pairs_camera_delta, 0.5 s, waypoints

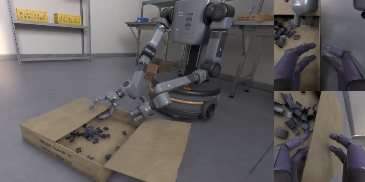R -265 136 1034, -79 61 -8, -59 -79 -17, 64, tips 22 -42 176, 22 41 176, -22 41 176, -22 -41 176. L -33 170 1065, -73 44 53, 45 -28 85, 17, tips 22 16 176, 22 -20 176, -22 -20 176, -22 19 176. Camera 611, 7 -94 -35

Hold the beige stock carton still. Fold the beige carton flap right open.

R: position x=-6 y=-2 z=+2 rotation rx=-0.1 ry=+0.0 rz=-0.1 grip=+1 thumb thumb_x=+0 thumb_y=+0 thumb_z=+0 index index_x=+0 index_y=+0 index_z=+0 middle middle_x=+0 middle_y=+0 middle_z=+0 ring ring_x=+0 ring_y=+0 ring_z=+0 | L: position x=-2 y=+5 z=+4 rotation rx=-0.2 ry=-0.1 rz=-0.1 grip=-17 thumb thumb_x=+0 thumb_y=-10 thumb_z=+0 index index_x=+0 index_y=+8 index_z=+0 middle middle_x=+0 middle_y=+8 middle_z=+0 ring ring_x=+0 ring_y=-8 ring_z=+0
